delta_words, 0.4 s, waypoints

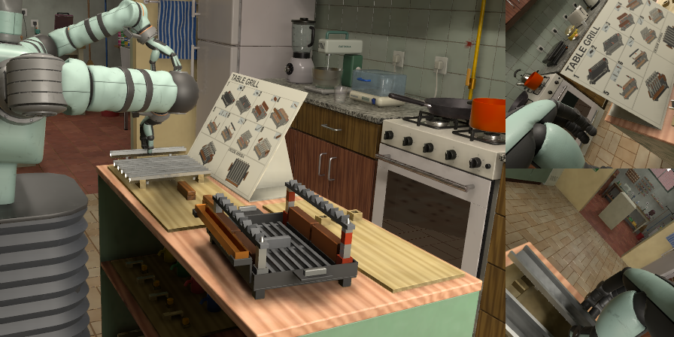R -275 406 1620, 0 100 0, -45 0 89, 16, tips 13 24 104, 17 52 105, 3 52 105. L -255 223 1798, 0 100 -1, -100 0 -2, 40, tips 13 -13 104, 18 -65 105, 3 -66 105. Base. Camera 1340, 1 27 96, 100 -4 0

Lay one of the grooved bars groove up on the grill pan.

R right 28 up 40 near 52 cw 1 tipright 1 close 15t501512496i500492497m500495498 L right 0 open 1t500500500i500500500m500500500 B500500500
